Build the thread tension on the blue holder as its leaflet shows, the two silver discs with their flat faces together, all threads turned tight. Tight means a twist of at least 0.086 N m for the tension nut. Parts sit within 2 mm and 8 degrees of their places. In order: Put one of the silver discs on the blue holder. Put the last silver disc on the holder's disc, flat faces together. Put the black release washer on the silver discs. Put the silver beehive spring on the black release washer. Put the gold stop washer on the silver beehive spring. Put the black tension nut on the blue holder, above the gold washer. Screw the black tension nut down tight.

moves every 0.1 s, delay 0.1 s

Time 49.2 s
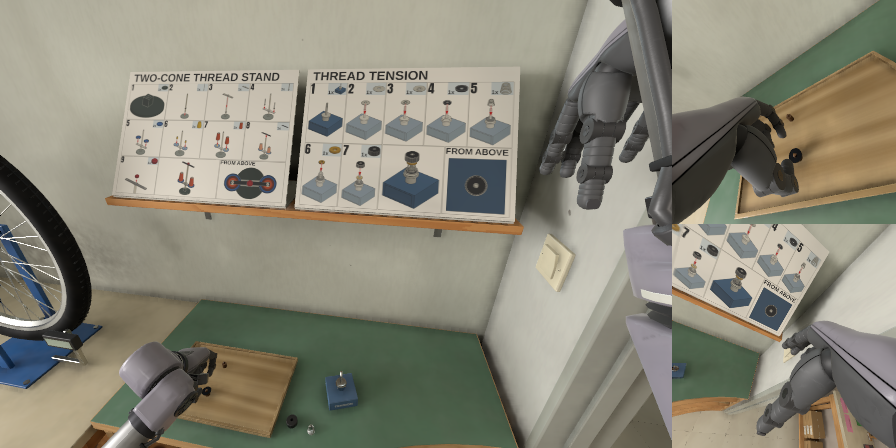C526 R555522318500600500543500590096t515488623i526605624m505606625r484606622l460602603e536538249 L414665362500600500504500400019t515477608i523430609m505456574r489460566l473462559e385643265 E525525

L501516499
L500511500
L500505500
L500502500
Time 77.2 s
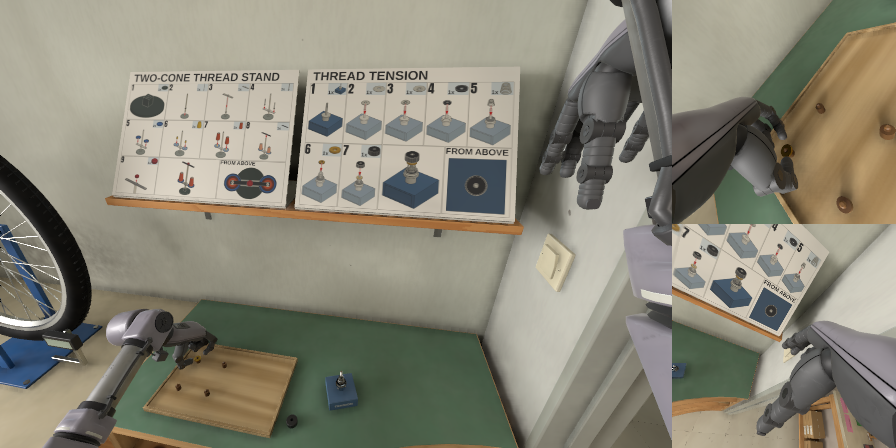C526 R555522318500600500543500590096t515488623i526605624m505606625r484606622l460602603e536538249 L399670385500600500443500418015t516474608i523433609m505456574r489460566l473462560e394628287 E525525

Lt500495500i500505500
hold
Li500505500
Li500505500
Lt500499500i500505500
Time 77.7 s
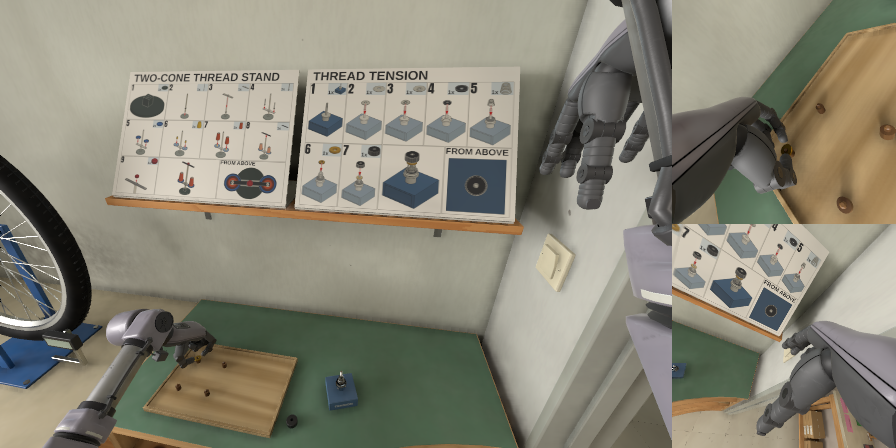C526 R555522318500600500543500590096t515488623i526605624m505606625r484606622l460602603e536538249 L399670385500600500443500418007t516470608i522439609m505456574r489460566l473462560e394628287 E525525

Lt500498500i500505500
Lt500497500
Lt500499499i500501499l500500499
Lt500497498i500503498m500500497r500500497l500500497
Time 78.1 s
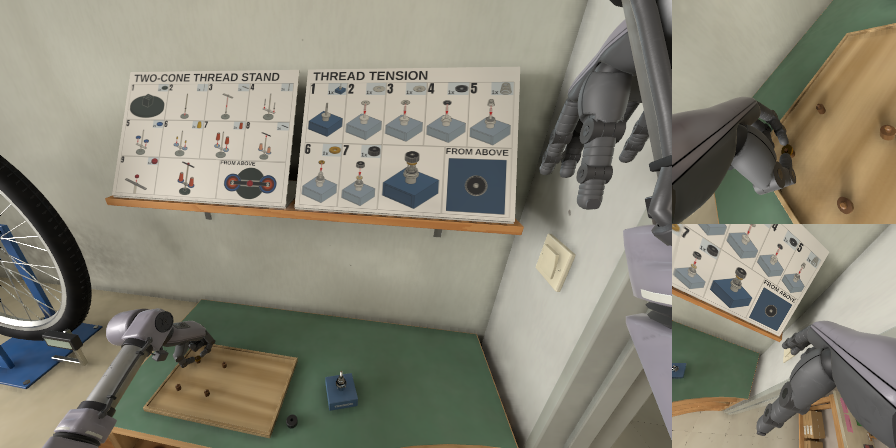C526 R555522318500600500543500590096t515488623i526605624m505606625r484606622l460602603e536538249 L399670385500600500443500418005t516469609i522442610m505456574r489460566l473462560e394628287 E525525

hold
Lt500496498i499504498m500500497r500500497
Lt501496499m500500497r500500497l500500498
Lm500500497r500500497l500500498
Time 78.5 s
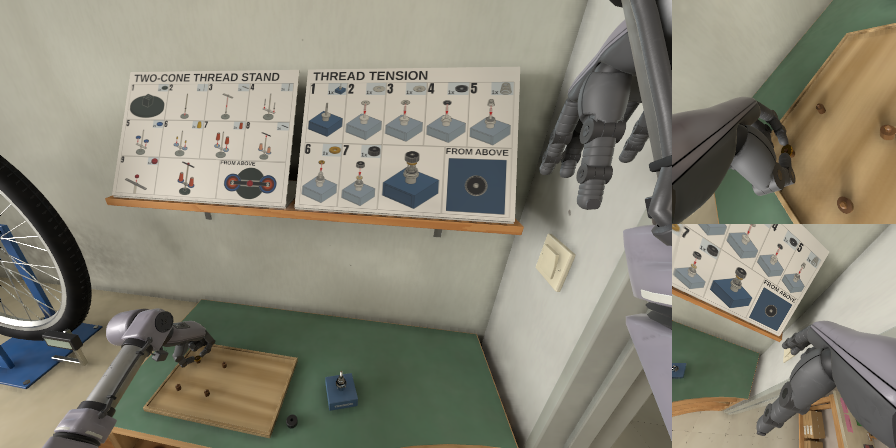C526 R555522318500600500543500590096t515488623i526605624m505606625r484606622l460602603e536538249 L399670385500600500443500418004t515469608i522443609m505456571r489460562l473462557e394628287 E525525

Lm500500497l500500498
L500500500m500500497r500500497l500500498
L500499500
L500496500m500500497r500499498l500499498
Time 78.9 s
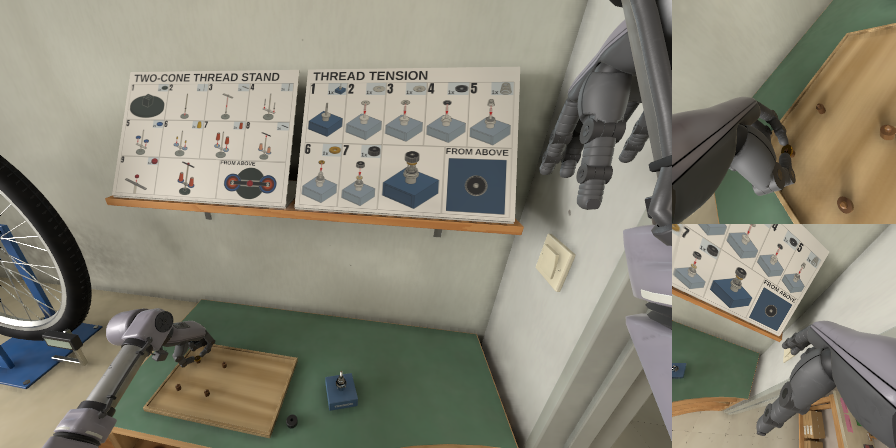C526 R555522318500600500543500590096t515488623i526605624m505606625r484606622l460602603e536538249 L399670385500600500443500418004t516469608i522443609m505456567r489460559l473462554e394628287 E525525

L500487500
L502479500
L509475498m500499499r500499499l500499499
L520477495500502500500
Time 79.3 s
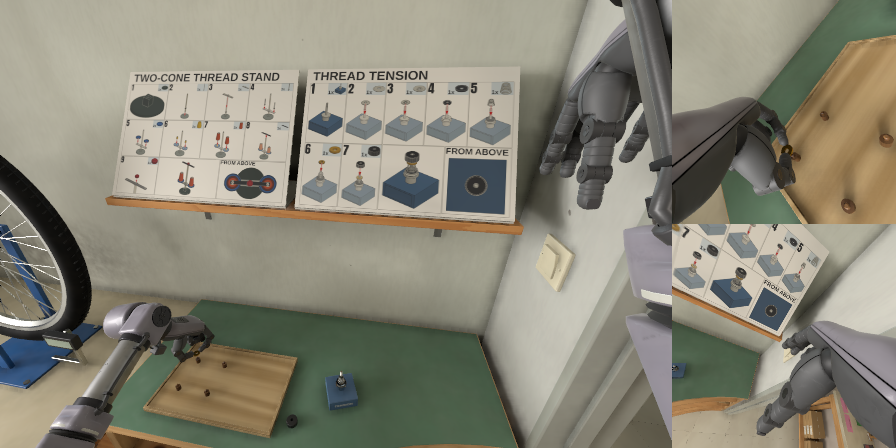C526 R555522319500600500543500590096t515488623i526605624m505606625r484606622l460602603e536538249 L400662385500600500443500418004t516469608i522443609m505456565r488459558l473461553e393627287 E525525

L535483492500504500500
L546489490500504500500
L551492489499505500500
L552492488499505500500
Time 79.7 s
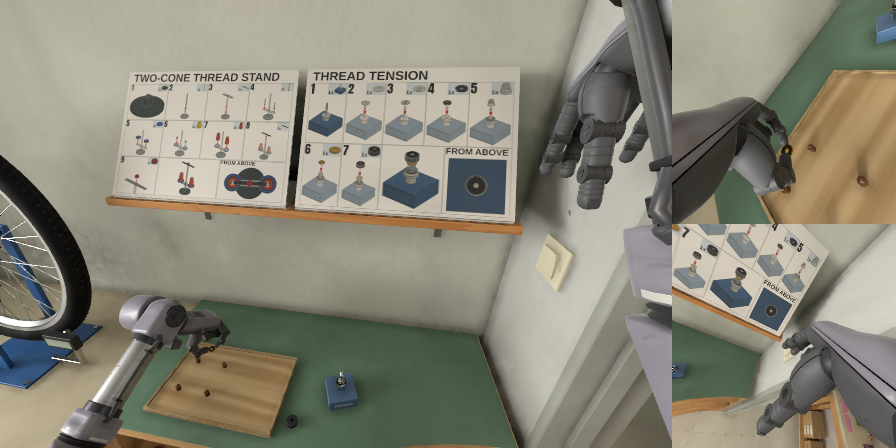C526 R555522318500600500543500590096t515488623i526605624m505606625r484606622l460602603e536538249 L417657381500600500439500421005t516469608i522443609m505455564r488458557l472461552e397632286 E525525

L553491489500505500500
L551493489500505500500
L552493489500505500500
L553492489500505500500
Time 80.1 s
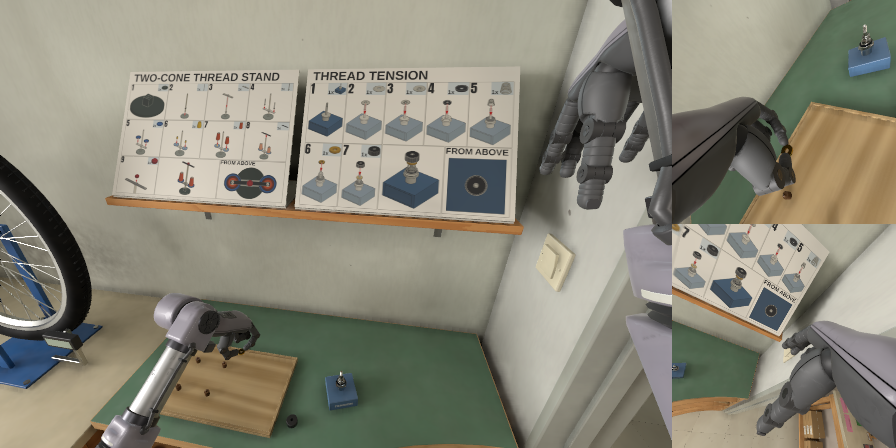C526 R555522318500600500543500590096t515488623i526605624m505606625r484606622l460602603e536538249 L440653376499600500433500426005t516469608i522443609m505455564r488458557l472461552e410638287 E525525

L551491489499505499500
L551491489499505499500
L551492489500505500500
L552492488500506500500
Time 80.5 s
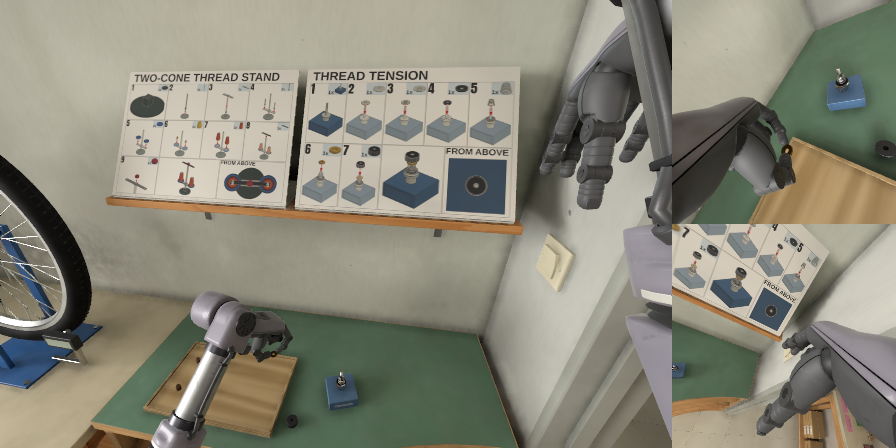C526 R555522318500600500543500590096t515488623i526605624m505606625r484606622l460602603e536538249 L462650372500600500428500431005t516469608i522443609m505455564r488458557l472461552e428641288 E525525

L552492488500506500500
L551493489500505500500
L550496489500504500500
L546499490500504500500
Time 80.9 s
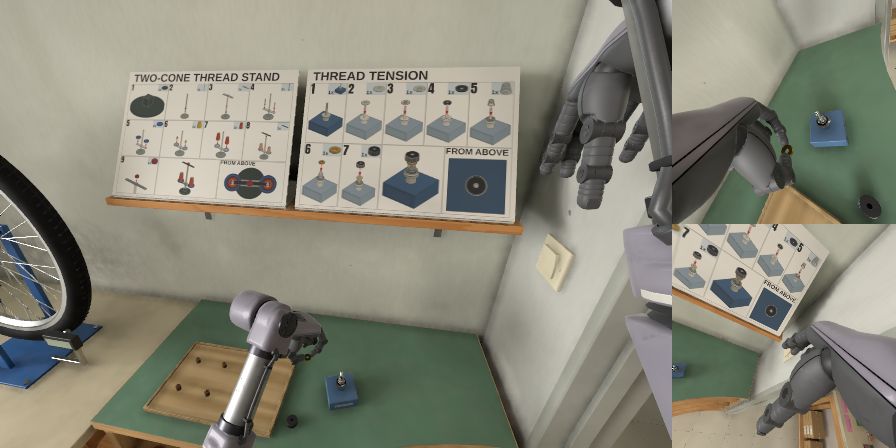C526 R555522318500600500543500590096t515488623i526605624m505606625r484606622l460602603e536538249 L483647367500600500423500436005t516469608i522443609m505455564r488458557l472461552e448641287 E525525

L539501491500503500500
L530503493500502500500
L521503495
L513502497500501500500
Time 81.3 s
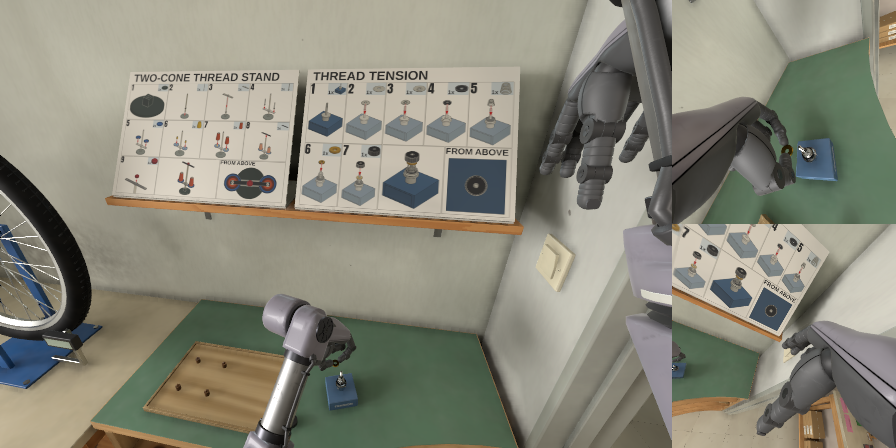C526 R555522318500600500543500590096t515488623i526605624m505606625r484606622l460602603e536538249 L497648364500600500421500439005t516469608i522443609m505455564r488458557l472461552e459640284 E525525

L506501499
hold
hold
hold
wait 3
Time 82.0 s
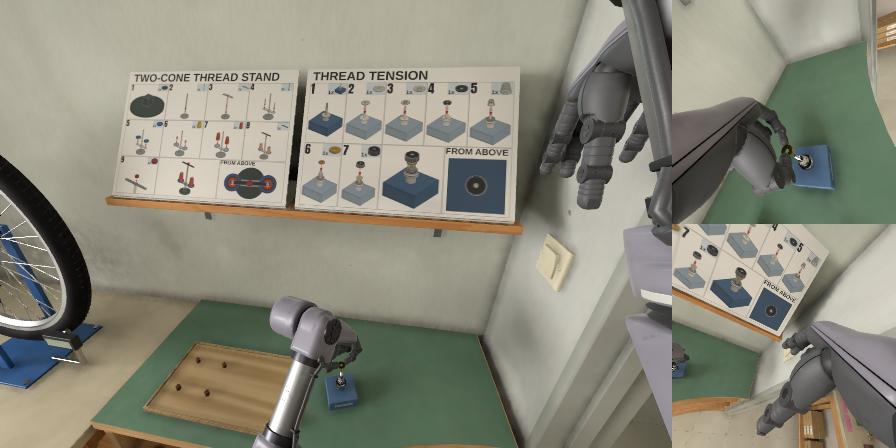C526 R555522318500600500543500590096t515488623i526605624m505606625r484606622l460602603e536538249 L498648364500600500420500439005t516469608i522443609m505455564r488458557l472461552e460639283 E525525

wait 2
L500507501
L500513501
L500514500
L500511500
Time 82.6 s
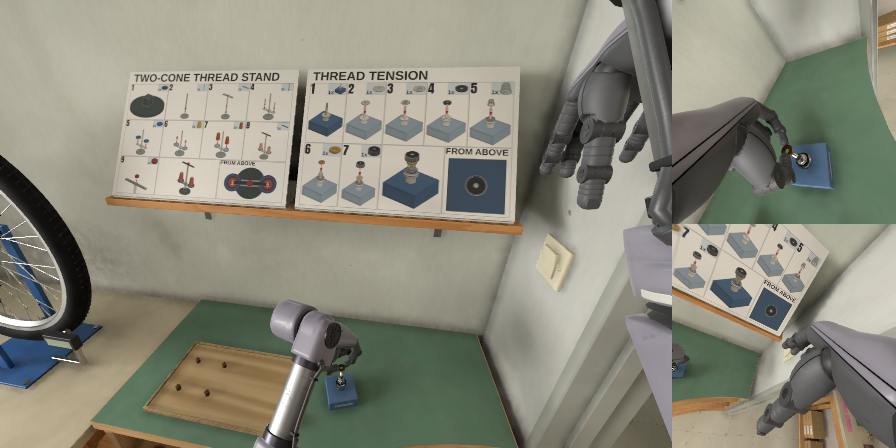C526 R555522318500600500543500590096t515488623i526605624m505606625r484606622l460602603e536538249 L498652364500600500420500439005t516469608i522443609m505455564r488458557l472461552e460641282 E525525

L499510500
L499510499
L500510500
L500510500
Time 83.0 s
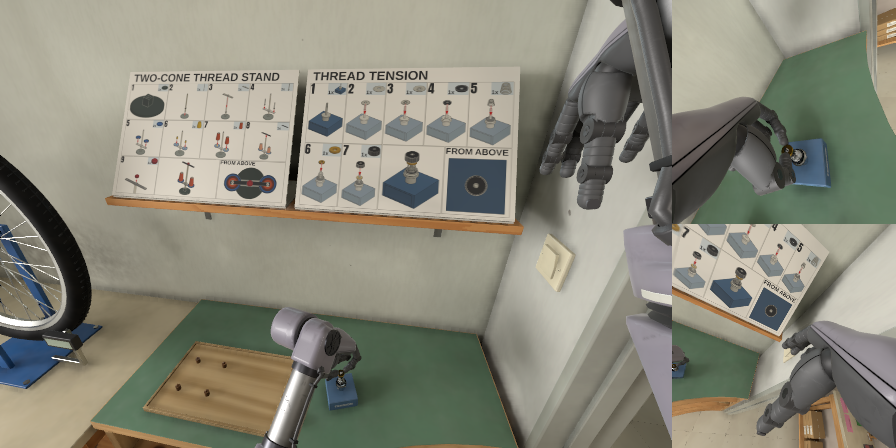C526 R555522318500600500543500590096t515488623i526605624m505606625r484606622l460602603e536538249 L498656364500600500420500439005t516469608i522443609m505455564r488458557l472461552e459642281 E525525

L500507500
L500503500
hold
hold
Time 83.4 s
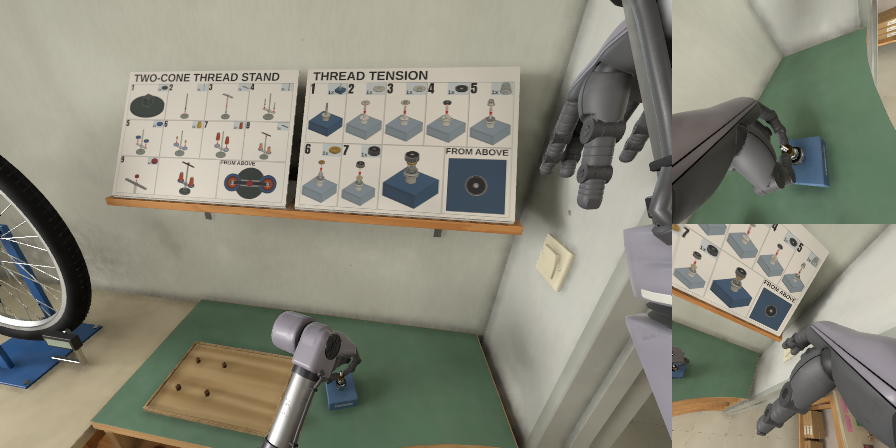C526 R555522318500600500543500590096t515488623i526605624m505606625r484606622l460602603e536538249 L498658364500600500420500439005t516469608i522443609m505455564r488458557l472461552e459643281 E525525

hold
hold
hold
hold
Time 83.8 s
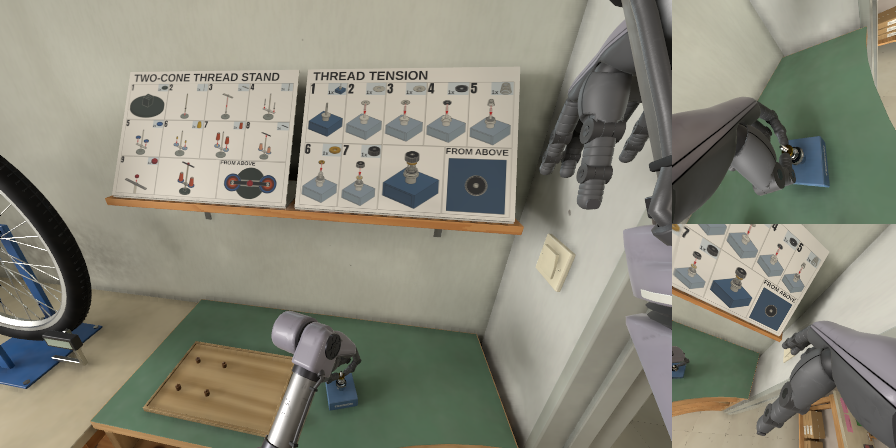C526 R555522318500600500543500590096t515488623i526605624m505606625r484606622l460602603e536538249 L498658364500600500420500439005t516469608i522443609m505455564r488458557l472461552e459643281 E525525

hold
hold
hold
hold
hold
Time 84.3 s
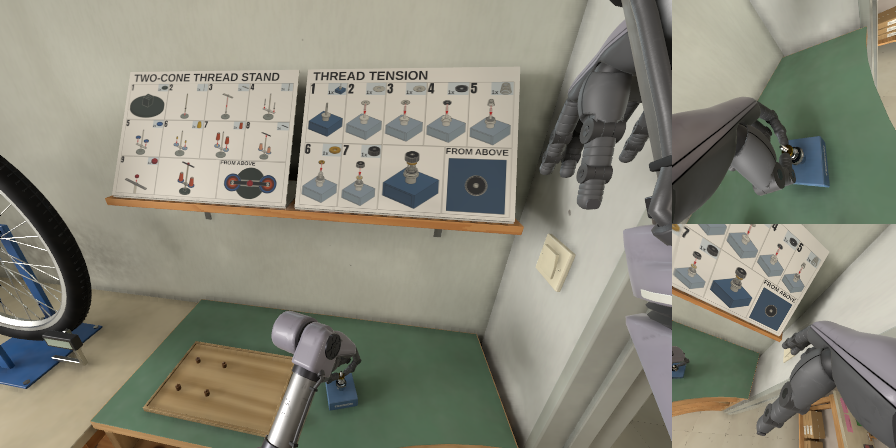C526 R555522318500600500543500590096t515488623i526605624m505606625r484606622l460602603e536538249 L498658364500600500420500439005t516469608i522443609m505455564r488458557l472461552e459643281 E525525

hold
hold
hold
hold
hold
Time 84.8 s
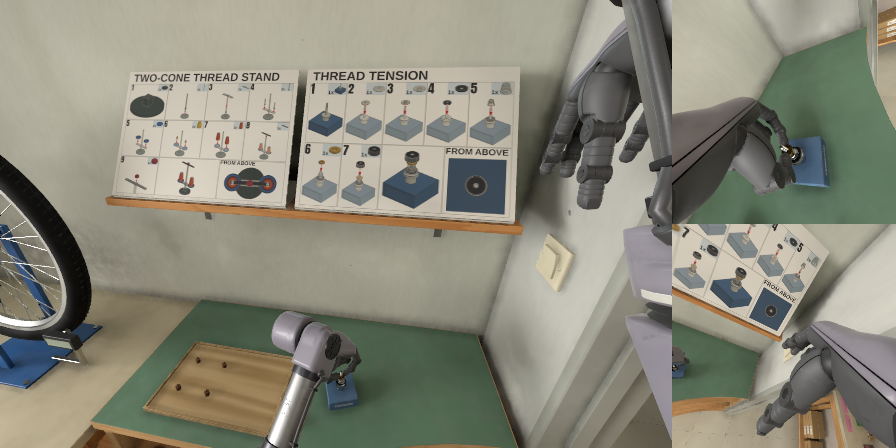C526 R555522318500600500543500590096t515488623i526605624m505606625r484606622l460602603e536538249 L498658364500600500420500439005t516469608i522443609m505455564r488458557l472461552e459643281 E525525

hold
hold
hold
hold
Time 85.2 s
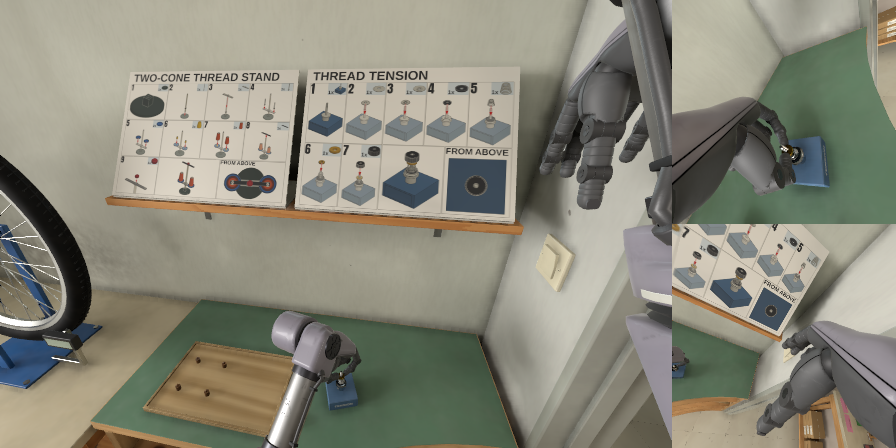C526 R555522318500600500543500590096t515488623i526605624m505606625r484606622l460602603e536538249 L498658364500600500420500439005t516469608i522443609m505455564r488458557l472461552e459643281 E525525

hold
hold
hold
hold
